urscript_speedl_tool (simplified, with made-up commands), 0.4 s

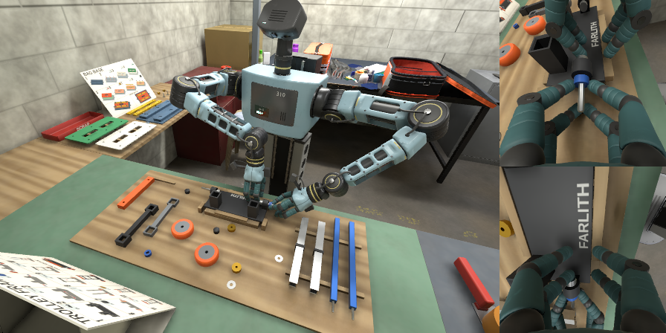R 33 595 644, 2 99 -14, 32 13 94, 24, tips 19 -20 131, 19 20 132, -19 20 131, -19 -20 131. L 107 612 597, -80 60 9, 29 26 92, 15, tips 18 14 131, 19 -17 131, -19 -7 130, -19 6 130. Base. Camera 652, 1 58 81, 100 -3 0

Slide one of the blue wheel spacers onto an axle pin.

right: speedl(in_tool([0.000, 0.000, 0.000, 0.00, 0.00, 0.00]), a=5)
right: rq_move(200)
right: set_thumb([0.000, 0.000, 0.000])
right: set_index([0.000, 0.000, 0.000])
right: set_middle([0.000, 0.000, 0.000])
right: set_ring([0.000, 0.000, 0.000])
left: speedl(in_tool([0.000, 0.000, 0.000, 0.00, 0.00, 0.00]), a=5)
left: rq_move(223)
left: set_thumb([0.000, 0.009, 0.003])
left: set_index([0.000, -0.014, 0.003])
left: set_middle([0.000, -0.012, 0.005])
left: set_ring([0.000, 0.012, 0.005])
set_base([0.000, 0.000, 0.000])
